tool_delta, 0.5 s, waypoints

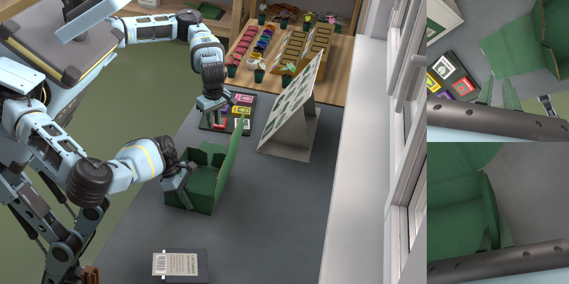R 13 1083 1271, 48 86 -14, -28 0 -96, 9. L 79 989 1601, 10 99 13, -80 16 -58, 19. Base. Camera 1108, 4 55 83, 100 -8 0

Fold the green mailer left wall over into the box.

R498500506500500500498 L491466540505494459492 B500500500
